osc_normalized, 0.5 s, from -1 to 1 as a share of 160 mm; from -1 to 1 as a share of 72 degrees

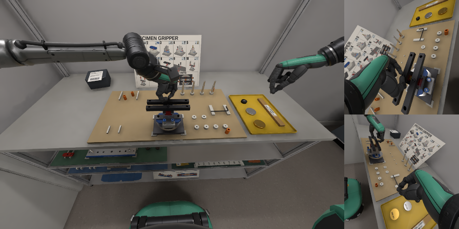R 475 -397 204, -24 24 -94, 72 70 0, 0, tips 10 46 123, 21 48 123, 6 44 68, -10 41 60, -22 41 54. L 499 -6 153, -3 6 -100, -73 68 6, 0, tips 17 -35 106, 19 -54 108, 7 -43 70, -10 -41 62, -21 -40 56. Base. Head -3 40. Camera 146 -4 456, 67 -4 -74, -5 -100 1

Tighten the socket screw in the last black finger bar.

[0.000, 0.000, 0.000, 0.000, 0.000, 0.000, 0.99, 0.000, 0.000, 0.000, 0.000, 0.000, 0.000, 0.000, 0.000, 0.000, 0.000, 0.000, 0.000, 0.000, 0.000, 0.000, -0.001, -0.022, -0.001, 0.005, 0.005, -0.731, 1.00, 0.002, -0.027, -0.014, 0.003, 0.023, -0.015, 0.000, 0.000, -0.015, 0.000, 0.000, -0.007, 0.001, -0.003, -0.006, 0.000, 0.000, 0.000, 0.000, 0.000]
